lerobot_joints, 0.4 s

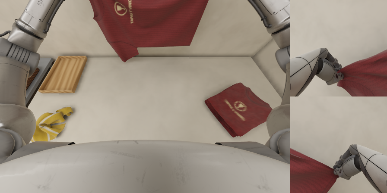R joints 66 57 -38 93 32 -58 49, 847 -320 547, 61 0 -79, 79 0 61, 0, tips 17 40 135, 25 53 135, 8 52 136, -11 51 132. L joints 64 48 -30 93 25 -66 45, 847 281 538, 61 0 -79, -79 0 -61, 0, tips 16 -37 134, 25 -53 135, 7 -53 137, -11 -51 132. Torso joints 793. Base. Head 0 60. Camera 124 0 674, 49 0 -87, 0 -100 0
{"right_j1.pos": 66.3, "right_j2.pos": 57.3, "right_j3.pos": -37.8, "right_j4.pos": 92.6, "right_j5.pos": 31.9, "right_j6.pos": -58.4, "right_j7.pos": 48.9, "right_grip.pos": 0, "right_thumb_x.pos": 16.8, "right_thumb_y.pos": 40.2, "right_thumb_z.pos": 134.6, "right_index_x.pos": 24.8, "right_index_y.pos": 52.5, "right_index_z.pos": 135.2, "right_middle_x.pos": 8.0, "right_middle_y.pos": 52.1, "right_middle_z.pos": 135.7, "right_ring_x.pos": -11.1, "right_ring_y.pos": 51.2, "right_ring_z.pos": 131.5, "left_j1.pos": 63.9, "left_j2.pos": 47.8, "left_j3.pos": -30.3, "left_j4.pos": 93.2, "left_j5.pos": 24.9, "left_j6.pos": -65.7, "left_j7.pos": 44.8, "left_grip.pos": 0, "left_thumb_x.pos": 16.3, "left_thumb_y.pos": -37.1, "left_thumb_z.pos": 134.1, "left_index_x.pos": 24.7, "left_index_y.pos": -53.0, "left_index_z.pos": 135.2, "left_middle_x.pos": 7.4, "left_middle_y.pos": -53.3, "left_middle_z.pos": 136.6, "left_ring_x.pos": -11.0, "left_ring_y.pos": -51.2, "left_ring_z.pos": 131.6, "t1.pos": 793.4, "forward.pos": 0.0, "left.pos": 0.0, "turn_left.pos": 0.0, "pan.pos": 0.1, "tilt.pos": 60.3}

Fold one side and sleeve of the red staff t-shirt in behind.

{"right_j1.pos": 61.9, "right_j2.pos": 60.6, "right_j3.pos": -36.7, "right_j4.pos": 100.8, "right_j5.pos": 31.8, "right_j6.pos": -61.6, "right_j7.pos": 52.2, "right_grip.pos": 0, "right_thumb_x.pos": 21.6, "right_thumb_y.pos": 77.4, "right_thumb_z.pos": 116.0, "right_index_x.pos": 19.4, "right_index_y.pos": 32.9, "right_index_z.pos": 125.4, "right_middle_x.pos": 5.0, "right_middle_y.pos": 39.9, "right_middle_z.pos": 128.8, "right_ring_x.pos": -11.1, "right_ring_y.pos": 52.2, "right_ring_z.pos": 131.6, "left_j1.pos": 59.8, "left_j2.pos": 50.6, "left_j3.pos": -30.1, "left_j4.pos": 101.3, "left_j5.pos": 25.1, "left_j6.pos": -69.2, "left_j7.pos": 48.0, "left_grip.pos": 0, "left_thumb_x.pos": 18.2, "left_thumb_y.pos": -58.5, "left_thumb_z.pos": 126.4, "left_index_x.pos": 22.0, "left_index_y.pos": -42.1, "left_index_z.pos": 130.6, "left_middle_x.pos": 6.0, "left_middle_y.pos": -45.2, "left_middle_z.pos": 132.2, "left_ring_x.pos": -11.0, "left_ring_y.pos": -51.6, "left_ring_z.pos": 131.2, "t1.pos": 793.9, "forward.pos": 0.0, "left.pos": -0.1, "turn_left.pos": 0.0, "pan.pos": 0.0, "tilt.pos": 60.3}
